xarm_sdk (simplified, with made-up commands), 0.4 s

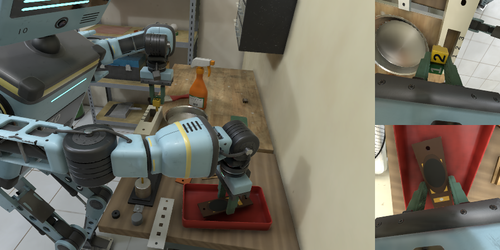R 682 -130 31, -1 -1 -100, -52 85 0, 43. L 380 203 127, 0 0 -100, -100 -9 0, 27. Base. Camera 655 -587 563, -16 82 -55, 97 22 4
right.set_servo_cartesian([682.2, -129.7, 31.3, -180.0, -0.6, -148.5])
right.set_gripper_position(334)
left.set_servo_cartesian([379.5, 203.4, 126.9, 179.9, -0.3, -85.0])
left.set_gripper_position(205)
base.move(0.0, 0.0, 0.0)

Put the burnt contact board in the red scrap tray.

right.set_servo_cartesian([682.3, -129.8, 21.8, -179.9, -0.6, -148.5])
right.set_gripper_position(293)
left.set_servo_cartesian([379.5, 203.4, 127.0, 179.9, -0.3, -85.0])
left.set_gripper_position(158)
base.move(0.1, 0.0, 0.0)
